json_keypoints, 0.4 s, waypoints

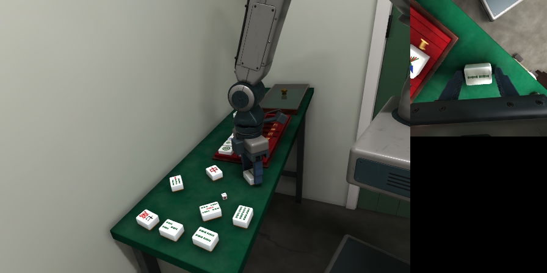R 385 254 24, 0 0 -100, -88 47 0, 56. Camera 52 693 421, 68 -59 -44, -70 -70 -14
{"arm": {"points": [384.9, 254.5, 144.4, 418.6, 236.4, 24.5, 351.4, 271.8, 24.4]}}

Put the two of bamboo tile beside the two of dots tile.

{"arm": {"points": [385.2, 254.2, 147.8, 410.6, 240.7, 27.9, 360.1, 267.3, 27.8]}}
